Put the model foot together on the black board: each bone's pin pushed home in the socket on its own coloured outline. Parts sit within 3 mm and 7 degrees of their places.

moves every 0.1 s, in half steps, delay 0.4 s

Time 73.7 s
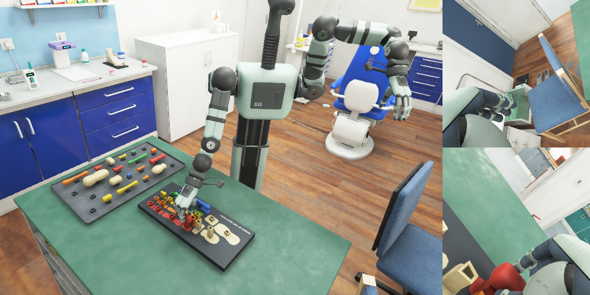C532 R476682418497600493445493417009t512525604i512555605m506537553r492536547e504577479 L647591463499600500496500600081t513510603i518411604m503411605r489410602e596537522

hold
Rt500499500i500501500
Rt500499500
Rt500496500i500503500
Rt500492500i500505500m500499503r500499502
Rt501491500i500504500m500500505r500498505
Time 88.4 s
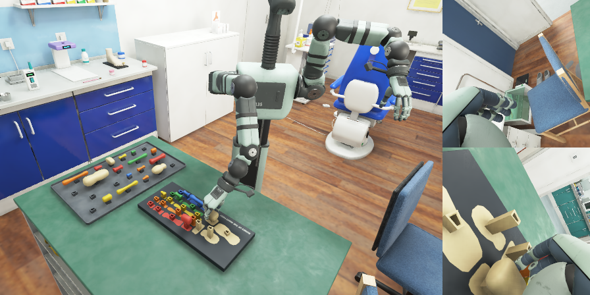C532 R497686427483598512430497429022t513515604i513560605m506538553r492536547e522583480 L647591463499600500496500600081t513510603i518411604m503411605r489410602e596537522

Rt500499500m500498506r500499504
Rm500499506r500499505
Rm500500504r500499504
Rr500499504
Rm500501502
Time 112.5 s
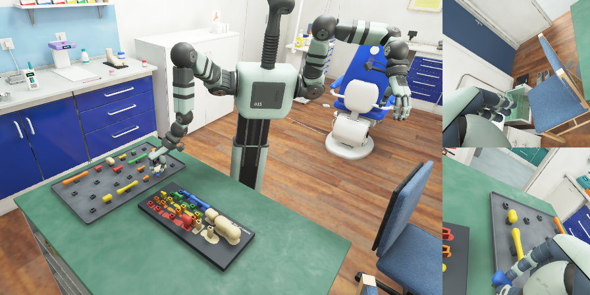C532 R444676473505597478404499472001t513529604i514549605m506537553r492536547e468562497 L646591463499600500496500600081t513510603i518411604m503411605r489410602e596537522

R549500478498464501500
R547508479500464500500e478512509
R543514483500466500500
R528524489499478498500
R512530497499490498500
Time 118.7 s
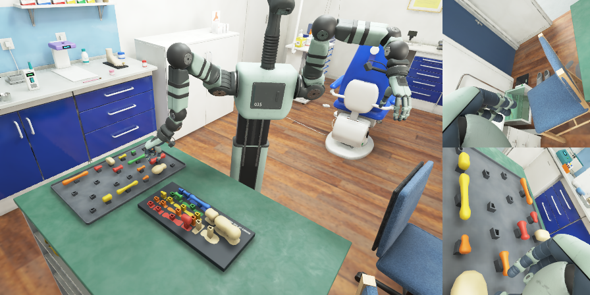C532 R429679503501600501400501502012t513522604i513556605m505537563r492534555e463563499 L646591463499600500496500600081t513510603i518411604m503411605r489410602e596537522

R448498558510536498500
R450498557509534496500
R451498559509534496500
R449498560509536496500
R450498557509534496500
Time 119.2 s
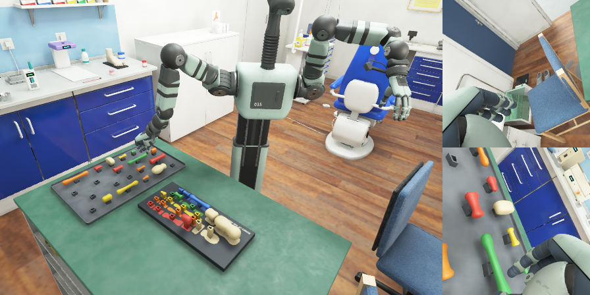C532 R413679520505599511407500537012t513522604i513556605m505537563r492534555e457565503 L646591463499600500496500600081t513510603i518411604m503411605r489410602e596537522

R456502550507530495500
R471514535504520498500
R485522521502510499500
R496516510502504499500
hold
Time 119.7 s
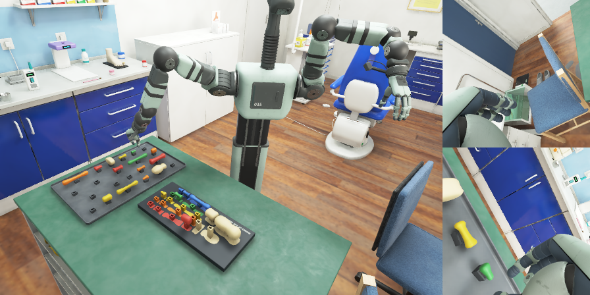C532 R402679533512598515421500562012t513522604i513556605m505537563r492534555e449570508 L646591463499600500496500600081t513510603i518411604m503411605r489410602e596537522

R503498501
hold
R503500501
R502512499
R501522497
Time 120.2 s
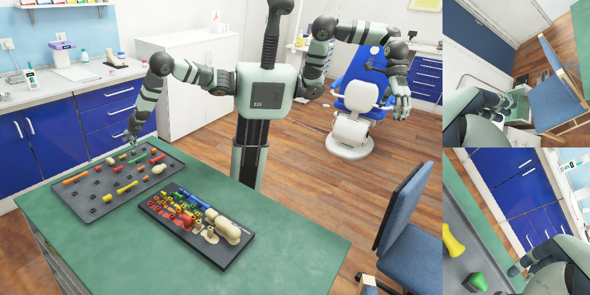C532 R400683536514598516424500565012t513522604i513556605m505537563r492534555e446574509 L646591463499600500496500600081t513510603i518411604m503411605r489410602e596537522

R499530498
R501530502
R503524501
R503518501
R502510504
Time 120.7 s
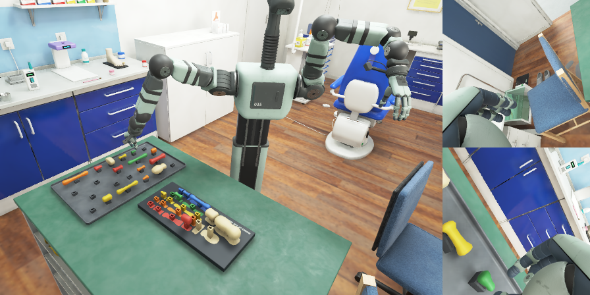C532 R399687535514598516424500565012t513522604i513556605m505537563r492534555e445578508 L646591463499600500496500600081t513510603i518411604m503411605r489410602e596537522

R503504503
hold
hold
Rt500502500i500498500
R501498502t500505500i500495500
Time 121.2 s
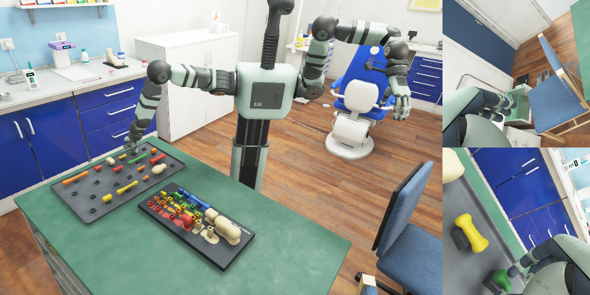C532 R399692535514598516424500565012t513522604i513556605m505537563r492534555e443582508 L646591463499600500496500600081t513510603i518411604m503411605r489410602e596537522

hold
Rt500504500i500495500
Rt500504500i501495500
Rt500504500i501495500
Rt500504500i501494500
Rt500503499i500496499
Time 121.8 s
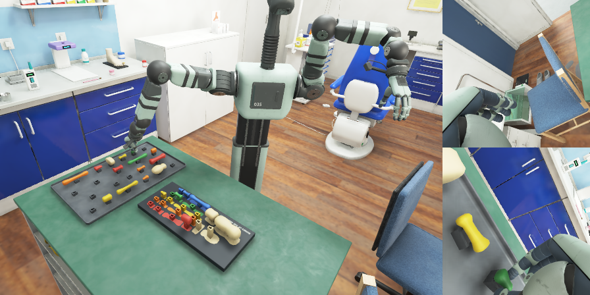C532 R399692535514598516424500565005t513527604i513551605m505536563r492534555e443582508 L646591463499600500496500600081t513510603i518411604m503411605r489410602e596537522

Rt501507498i501492497m500500498r500500498
Rt501510496i502490495m501500497
Rr500500497
Rt501511496i502489496m500500497
Rt501511497m500500497r500500498
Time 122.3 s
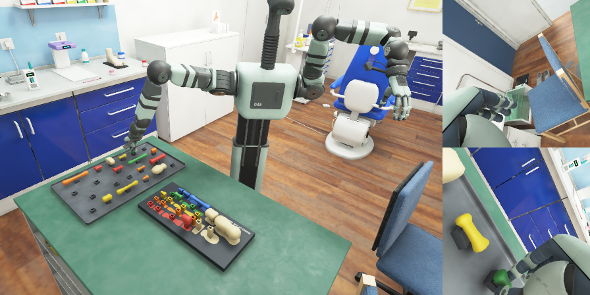C532 R399692535514598516424500565002t513528605i513548606m505537562r492534555e443582508 L646591463499600500496500600081t513510603i518411604m503411605r489410602e596537522

Ri501489497r500500498
Rm500500497r500500498
hold
R503494501t501510497m500500497r500500498
R503488503
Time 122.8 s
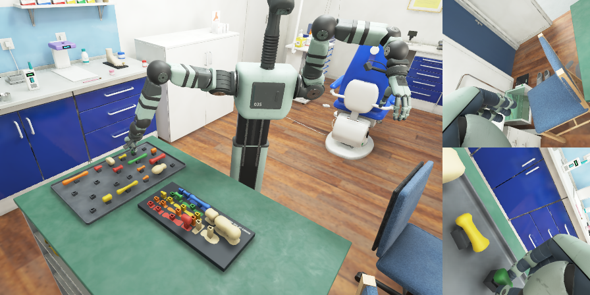C532 R399692535514598516424500565000t513530604i514548606m505537558r492534551e443582508 L646591463499600500496500600081t513510603i518411604m503411605r489410602e596537522

R502482504
R503476501m500501498r500501498
R508458493500494500500
R516444485500486500500
R528446467501474502500e537446489
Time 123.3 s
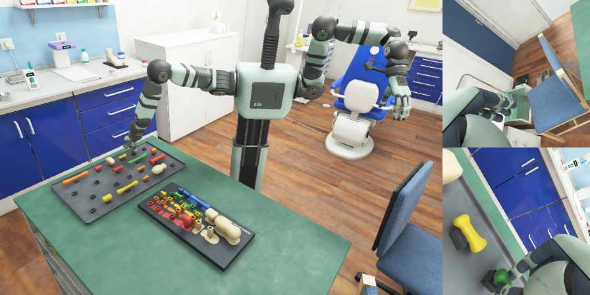C532 R399690535514598516424500565000t513530604i514548606m505537554r492534549e444580508 L646591463499600500496500600081t513510603i518411604m503411605r489410602e596537522

R541458453501466502500r500501500
R548472442500464500500
R550484438498464501500
R552494438498462501500
R552498438500462500500
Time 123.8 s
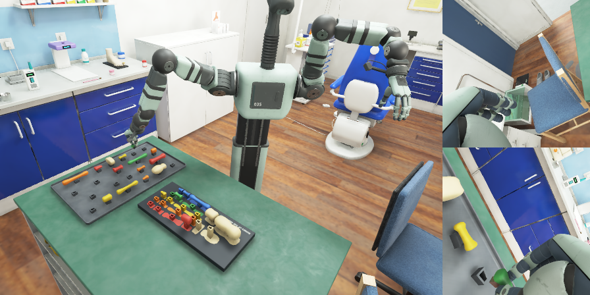C532 R406677527509598518412499548001t513529604i514548606m505538553r492535547e452569506 L647591463499600500496500600081t513510603i518411604m503411605r489410602e596537522

R552498438500464500500
R552498438498464501500
R553500439498462501500
R552498438498462501500
R550498438498464501500
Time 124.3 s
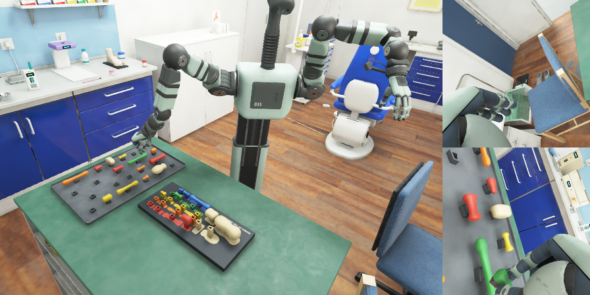C532 R418676511503598520402499519001t513529604i514548606m505538553r492536547e463564499 L646591463499600500496500600081t513510603i518411604m503411605r489410602e596537522

R551498440498464501500
R550498438498464501500
R550500438500462500500
R550500438499462498500
R551498440497464499500
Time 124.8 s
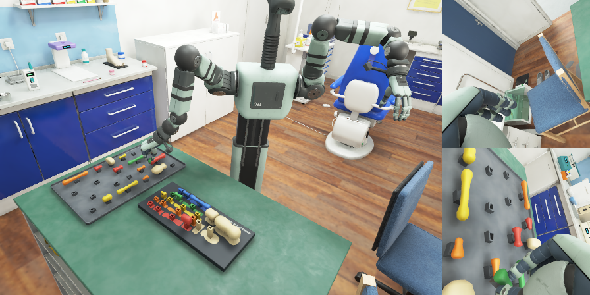C532 R431676494496598519401498485001t513529604i514548606m505538553r492536547e475563492 L646591463499600500496500600081t513510603i518411604m503411605r489410602e596537522

R550498438497464499500
R552498438498462501500
R552498438498462501500
R549500441498464501500
R546504444499466498500
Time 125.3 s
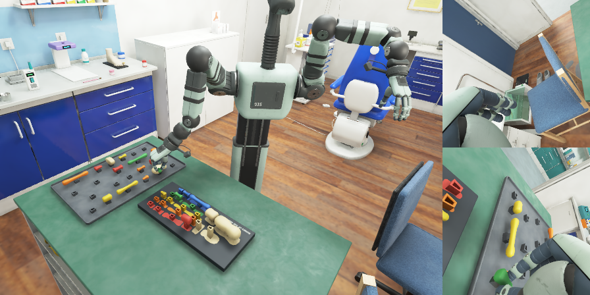C532 R444676477490598515412498453001t513529604i514548606m505538553r492536547e484563489 L647591463499600500496500600081t513510603i518411604m503411605r489410602e596537522

R541512451499468498500
R526524468497478499500
R511532489
R502522499500498500500
hold
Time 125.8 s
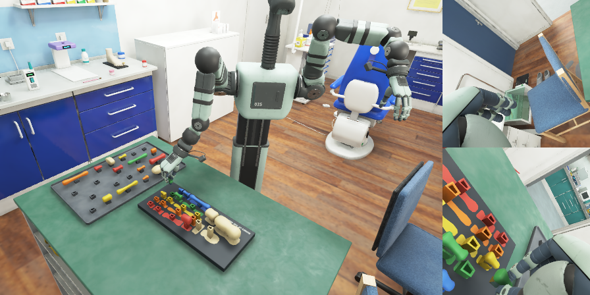C532 R456678461486598511432498427001t513529604i514548606m505538553r492536547e491564487 L647591463499600500496500600081t513510603i518411604m503411605r489410602e596537522

hold
hold
hold
R498502501497500503500
R496504500
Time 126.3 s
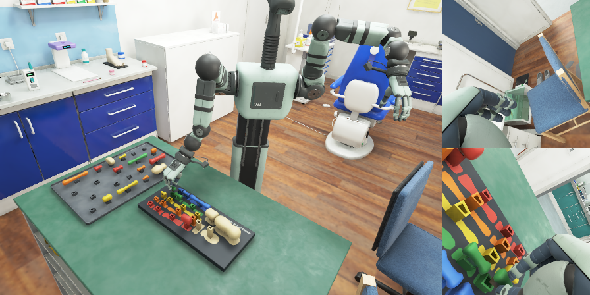C532 R458682459485598510435498424001t513529604i514548606m505538553r492536547e491568484 L647591463499600500496500600081t513510603i518411604m503411605r489410602e596537522

R496506502497502503500
R499508503
R502508504500500500500
R501506502
R499504503
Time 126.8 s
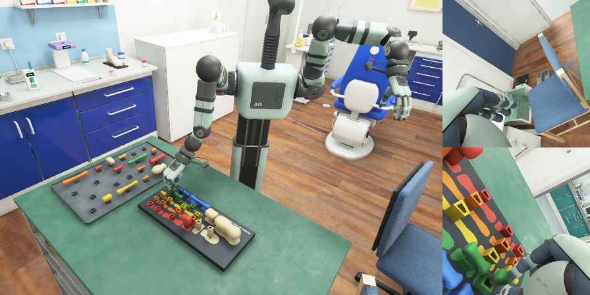C532 R457683459484598508435495424001t513529604i514548606m505538553r492536547e492569483 L647591463499600500496500600081t513510603i518411604m503411605r489410602e596537522

R501504502
R501504502
R501504502
hold
hold
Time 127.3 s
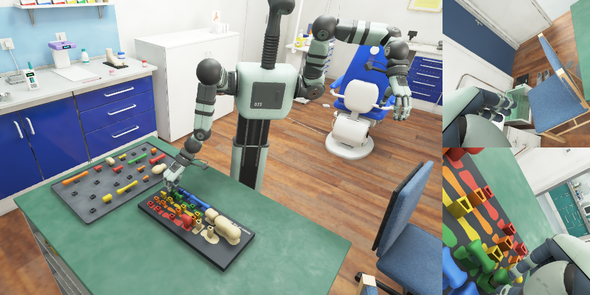C532 R457685459484598508435496424001t513529604i514548606m505538553r492536547e492571482 L647591463499600500496500600081t513510603i518411604m503411605r489410602e596537522

hold
hold
hold
R499500503
hold
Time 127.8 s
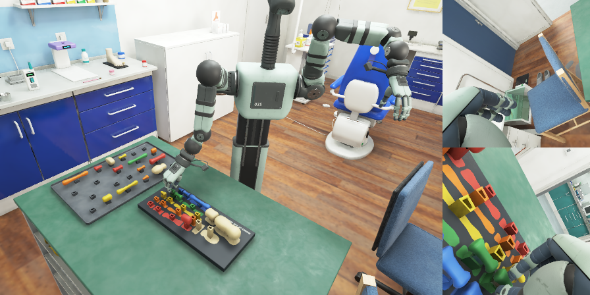C532 R457686459484598508435496424001t513529604i514548606m505538553r492536547e492572482 L647591463499600500496500600081t513510603i518411604m503411605r489410602e596537522

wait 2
R501502502
R501506502
R501508502
R501506502t502508498i501491497
Rt500503499i500497499
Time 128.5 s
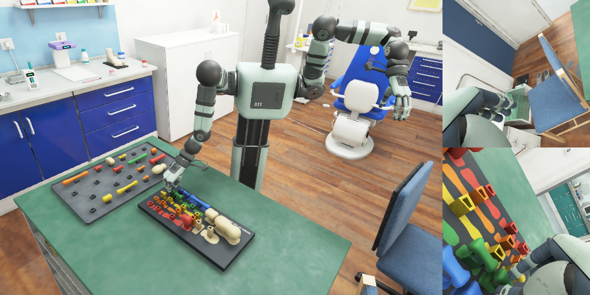C532 R457686459484598508435496424001t513529604i514548606m505538553r492536547e492572482 L647591463499600500496500600081t513510603i518411604m503411605r489410602e596537522

R500502504t500499500i500501500
hold
Rt500499500i500501500
Rt500499500i500501500
R501498502t500497500i500503500
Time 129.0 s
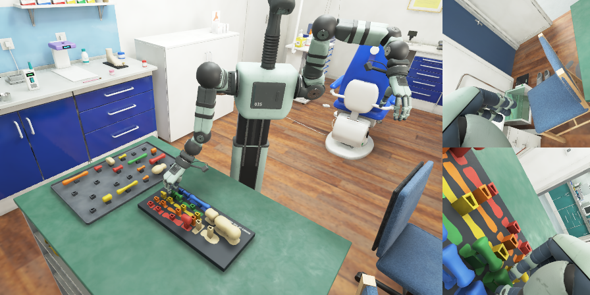C532 R457687459483598508435495424002t513529604i513549606m505538553r492536547e492574481 L647591463499600500496500600081t513510603i518411604m503411605r489410602e596537522

Rt500496500i499506500m500499502r500499502
Rt500497500i499504499m500500504r500499504
Rt500499500m500499507r500499504
Rr500499505
Rm500501503r500499504
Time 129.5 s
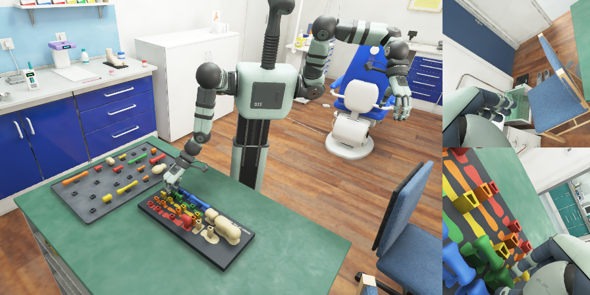C532 R457688459484598508435496424006t513526605i513552606m505537553r492536548e492574481 L647591463499600500496500600081t513510603i518411604m503411605r489410602e596537522

Rm500500502r500499504
Rm500500502r500500502
Rm500500502
R501496502m500500502
R499478503
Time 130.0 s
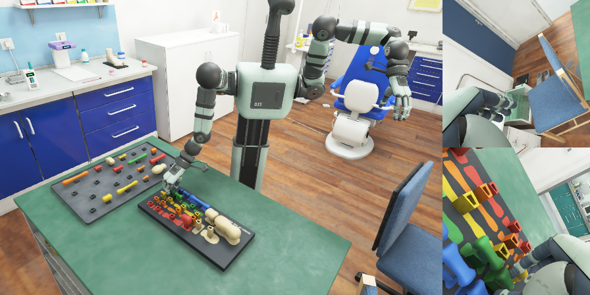C532 R457688459484598508435496424008t512525605i513554605m506537560r492534555e492574481 L647591463499600500496500600081t513510603i518411604m503411605r489410602e596537522

R494460502t500498500i500502500
R469454498499500498500t500494500i500505500
R439460493498500496500t500491500i500509500
R411474489495500493500t500489500i500511500
R395490487494500491500t500491500i500509500
R391498486496500491500t500494500
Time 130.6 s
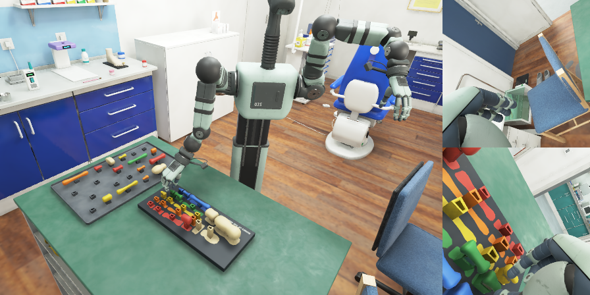C532 R454681459484598508435496424011t512523605i513556605m506537562r492534555e489567484 L647591463499600500496500600081t513510603i518411604m503411605r489410602e596537522

R391498486497500493500
R393496485495500493500
R395496487495500493500
R398496488495500493500
R402498488495500493500
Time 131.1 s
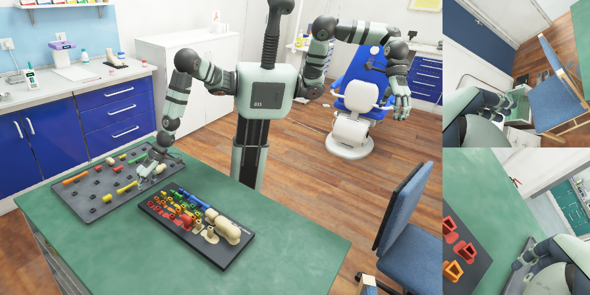C532 R428678455491599505435498424028t512511605i513567605m506537562r492534555e468567493 L646591463499600500496500600081t513510603i518411604m503411605r489410602e596537522

R413498488495500493500
R427500491496500495500
R455510495497500497500
R478522498
R494516500
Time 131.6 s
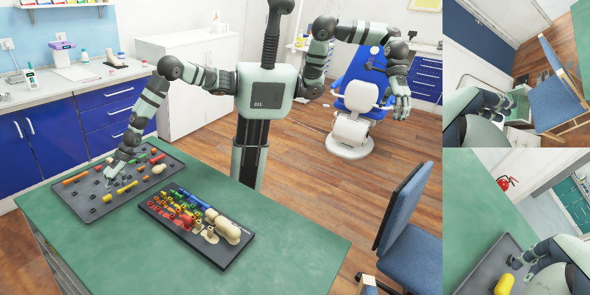C532 R402678450498600501435500424029t512511605i513568605m506537562r492534555e453577499 L646591463499600500496500600081t513510603i518411604m503411605r489410602e596537522

hold
hold
hold
hold
hold
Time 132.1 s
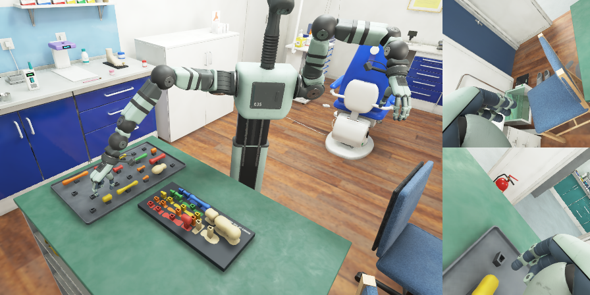C532 R395682449500600500435500424029t512511605i513568605m506537562r492534555e449584500 L646591463499600500496500600081t513510603i518411604m503411605r489410602e596537522

R505498502
hold
hold
R503496501
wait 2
R503510503
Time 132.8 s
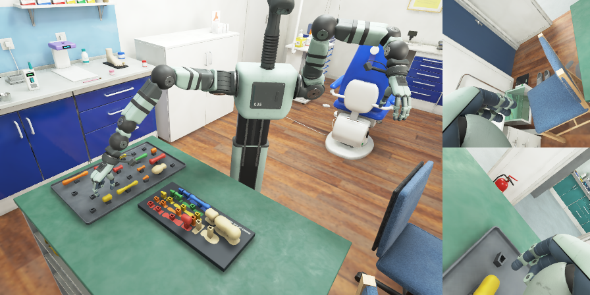C532 R395682449500600500435500424029t512511605i513568605m506537562r492534555e449584500 L646591463499600500496500600081t513510603i518411604m503411605r489410602e596537522

R503522503502498499500
R503530503
R503530503
R503526503
R502518504
R502508504
R503502501
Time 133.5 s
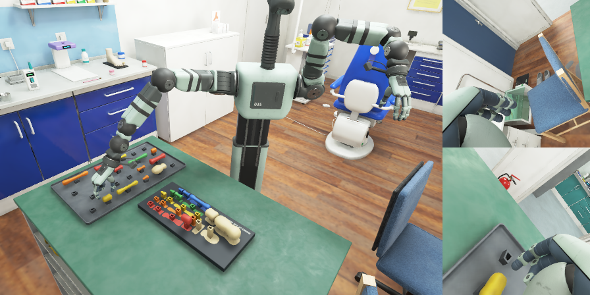C532 R395688449500600501435501424029t512511605i513568605m506537562r492534555e448588499 L646591463499600500496500600081t513510603i518411604m503411605r489410602e596537522

hold
R503498501
Rt500503500i500498500
Rt500506500i500495500
hold
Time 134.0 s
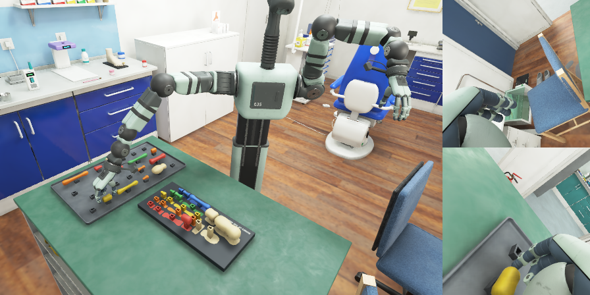C532 R395691449500600501435501424029t512511605i513568605m506537562r492534555e448591499 L646591463499600500496500600081t513510603i518411604m503411605r489410602e596537522

Rt500505500i500495500
Rt500504500i500496500
Rt500504500i500496500
Ri500497500
Rt501507499i501493499m500500498r500500498
Rt501510498i501491498m500500497
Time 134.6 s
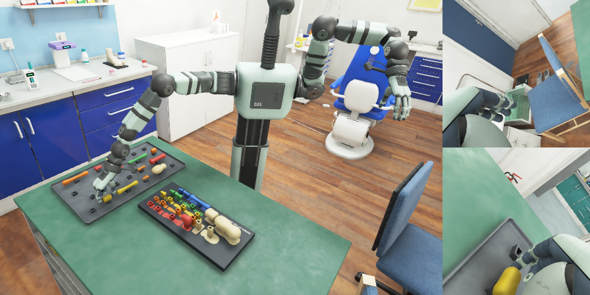C532 R395691449500600501435501424020t512517605i513562605m506537562r492534555e448591499 L646591463499600500496500600081t513510603i518411604m503411605r489410602e596537522

Rr500500497
Rt501511498i501489498m500500497
Rm500500497r500500498
Rr500500498
Rm500500497r500500498
R502492504
R502486504m500500498r500500498
R503482501m500500498r500500498
R503476503500502500500
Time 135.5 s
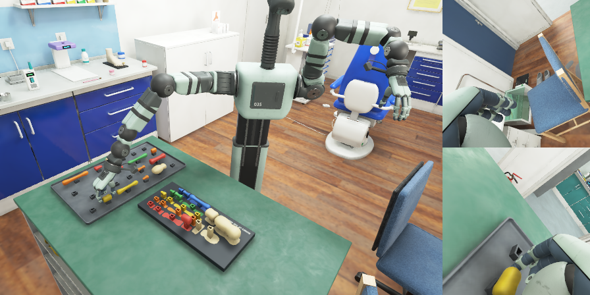C532 R395691449500600501435501424018t513518605i513561605m506537557r492534551e448591499 L646591463499600500496500600081t513510603i518411604m503411605r489410602e596537522

R507458501500506500500
R514440498500514500500m500501499r500501499
R530432494500524500500
R548434491500532500500
R565446489500536500500
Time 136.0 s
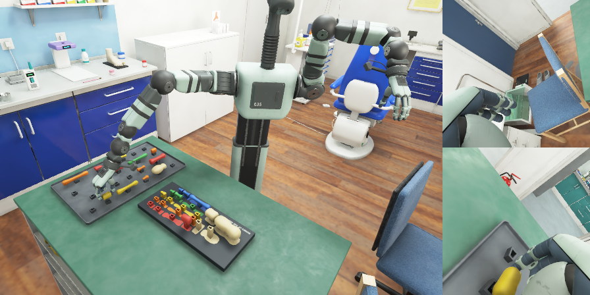C532 R396685449500600501434501425019t513518605i513561605m506537554r492534548e449586499 L646591463499600500496500600081t513510603i518411604m503411605r489410602e596537522

R574460485500536500500t500511498r500501499
R578474484500536500500
R579484483500536500500
R582490484500536500500
R584494483500536500500
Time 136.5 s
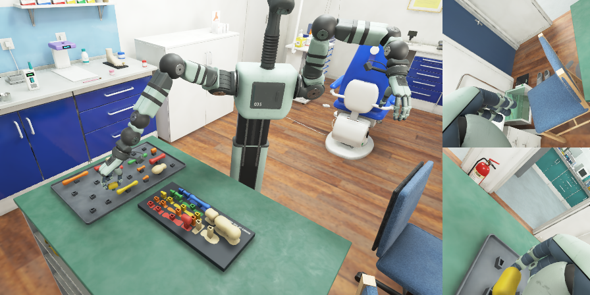C532 R409671446500600500416500446019t513518605i513561605m506538553r492535547e461570496 L647591463499600500496500600081t513510603i518411604m503411605r489410602e596537522

R584496483500538500500
R584498483500538500500
R584500483500536500500
R582500484502536499500
R582498484501536497500
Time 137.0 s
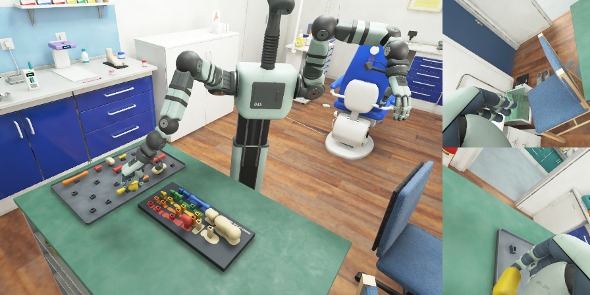C532 R430668441500600500403500478019t512518605i513561605m506538553r492536547e477568488 L646591463499600500496500600081t513510603i518411604m503411605r489410602e596537522

R581498482499536498500
R580500485500536500500
R580500485500536500500
R582500484500536500500
R581500482500536500500
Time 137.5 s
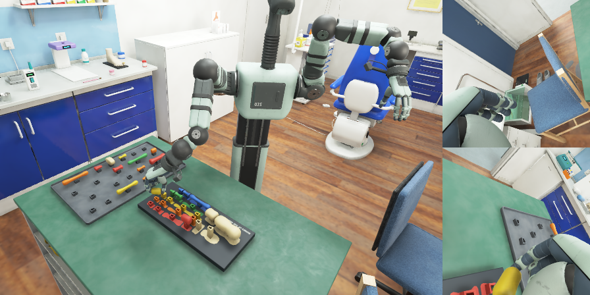C532 R454668435500600500401500515019t512518605i513561605m506538553r492536547e492573481 L647591463499600500496500600081t513510603i518411604m503411605r489410602e596537522

R580502485502536499500
R576506486502536499500
R566520488500534500500
R555534491499530498500
R531540496499520498500
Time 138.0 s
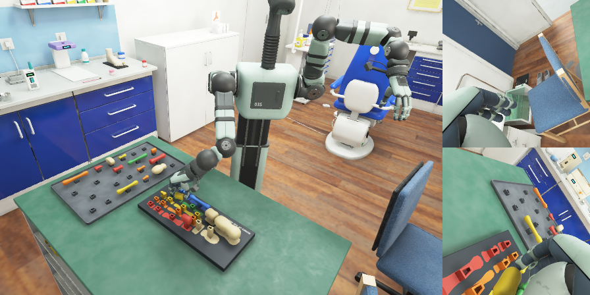C532 R473669431500600500410500544019t512518605i513561605m506538553r492536547e507584477 L647591463499600500496500600081t513510603i518411604m503411605r489410602e596537522

R510536503
R500522504
hold
hold
hold
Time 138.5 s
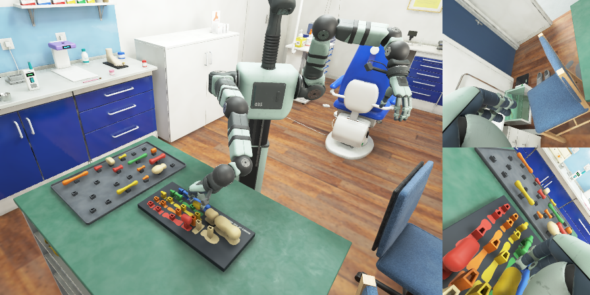C532 R485677428500600500422500562019t512518605i513561605m506538553r492536547e516603475 L647591463499600500496500600081t513510603i518411604m503411605r489410602e596537522

hold
hold
R495498504
R494498507
hold
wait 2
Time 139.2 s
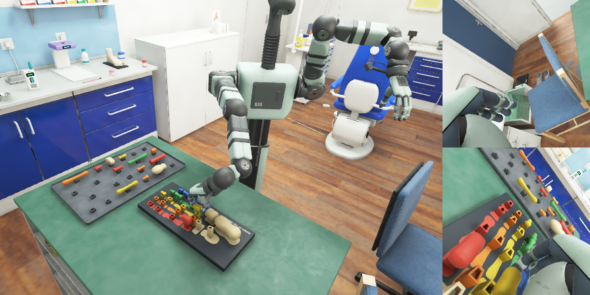C532 R485678428500600500422500562019t512518605i513561605m506538553r492536547e516603475 L647591463499600500496500600081t513510603i518411604m503411605r489410602e596537522

R501502502501504502500
R503504503499506503500
R502506504
R499506503500502500500
R498506505
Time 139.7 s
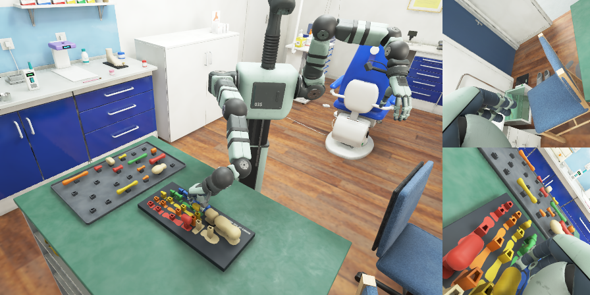C532 R485678428500600500422500563019t512518605i513561605m506538553r492536547e516604475 L647591463499600500496500600081t513510603i518411604m503411605r489410602e596537522

R498506505
R498504505
R500504504
R500504504
R500504504
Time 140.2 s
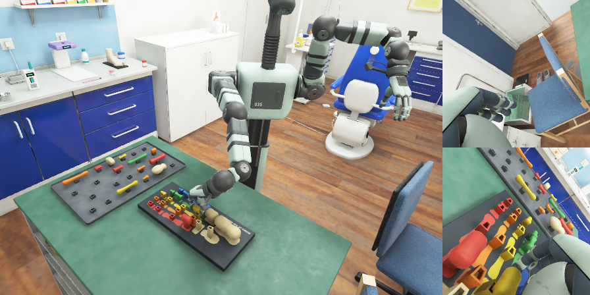C532 R485680428499600501424499565019t512518605i513561605m506538553r492536547e516607475 L647591463499600500496500600081t513510603i518411604m503411605r489410602e596537522

hold
hold
hold
R498504505t502511498
R498506505
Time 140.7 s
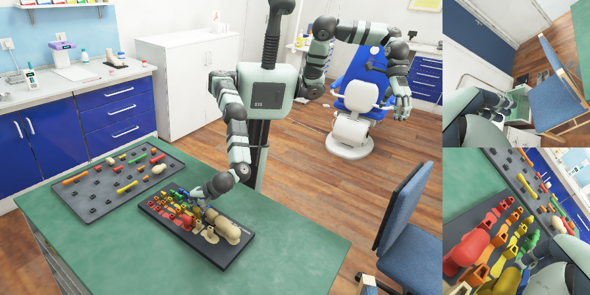C532 R485681428499600501424499565019t512518605i513561605m506538553r492536547e516608475 L647591463499600500496500600081t513510603i518411604m503411605r489410602e596537522

R499508503
R499506503t501508498i501492498
Rt500503500i500497500
Rt500499500i500501500
hold
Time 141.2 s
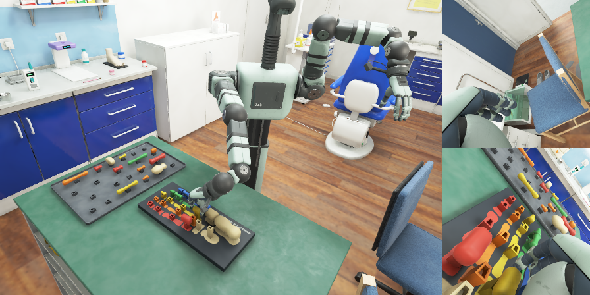C532 R485682428499600500424499565019t513518605i513561605m506538553r492536547e516609475 L647591463499600500496500600081t513510603i518411604m503411605r489410602e596537522

Rt500499500i500501500
Rt500499500
Rt500497500i500503500
Rt500495500i500505500m500499503r500499502
Rt500496500m500499506r500498505
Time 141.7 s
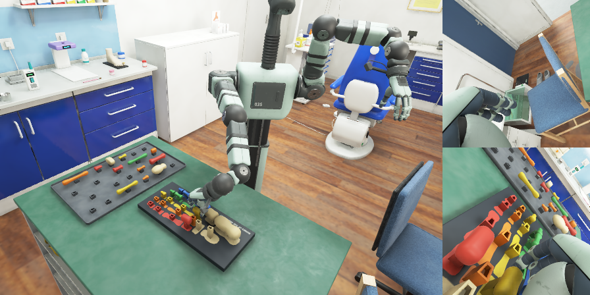C532 R485683428499600501424499565022t513516605i512563605m506538553r492536547e516610475 L647591463499600500496500600081t513510603i518411604m503411605r489410602e596537522

Ri500502500m500499506r500498507
Rm500500505r500499505
Rm500500504r500500504
hold
hold
R498478505
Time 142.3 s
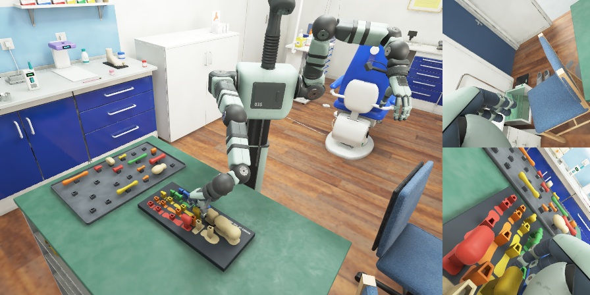C532 R485683428499600501424499565028t512512605i512567605m506536559r492534552e516610475 L647591463499600500496500600081t513510603i518411604m503411605r489410602e596537522

R496458510498502501500t500502500i500498500
R485448528498510501500t500504500i500497500
R472452553500520500500t501508499i501492499m500500498r500500499
R457466576502530499500t500501500i500499500m499500500r500500501
R448484590502536499500i500501500e419422507
